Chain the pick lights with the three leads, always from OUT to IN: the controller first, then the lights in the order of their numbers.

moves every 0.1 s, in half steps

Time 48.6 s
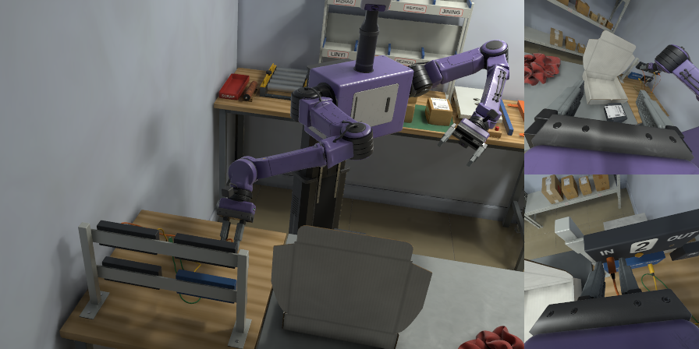C533 R487748546484572432403500523034e575692605 L655709622438525426422469555094e716670739

hold
R500492506500502500500
R499480518500506500500
R495468534502516499500
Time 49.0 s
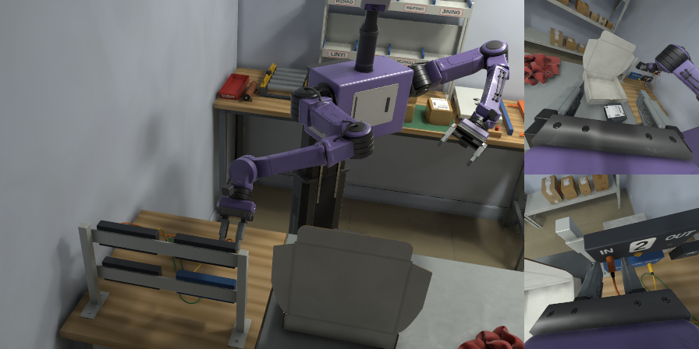C533 R487747546483572433403500524034e576691605 L655709622438525426422469555094e716670739

R490462545505530497500
R484462547507542498500
R479468548509548496500
R473474547509550496500
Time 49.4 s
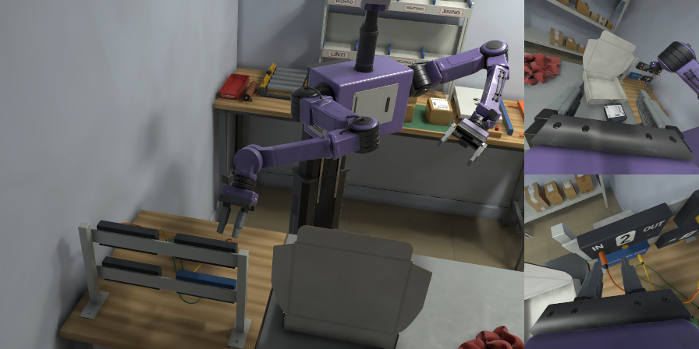C533 R485741553474574437408500538034e580688608 L655708623438525426422469555094e716670739

R471482546509550496500
R467486547507550496500
R467492549508550494500
R467494549508552494500
